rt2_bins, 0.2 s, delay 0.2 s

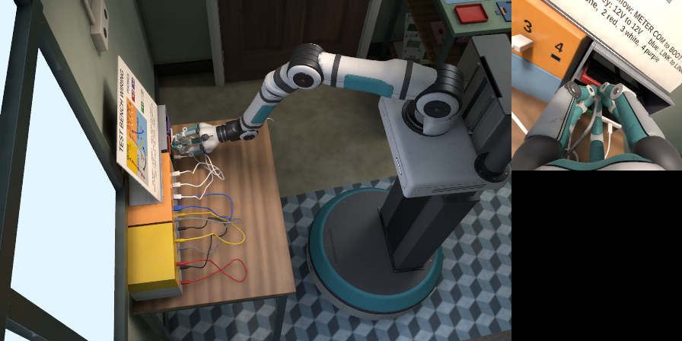R 805 -185 895, 98 5 -19, -1 -94 -35, 7, tips 0 -12 146, 10 -3 146, 7 10 146, -6 8 146, -9 -3 146. Base. Camera 626 781 2360, -5 -49 -87, -99 11 0

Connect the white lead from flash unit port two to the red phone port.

0 129 128 128 128 128 128 255 128 128 128 128 128 128 128 128 128 128 128 128 128 128 128 128 128 128
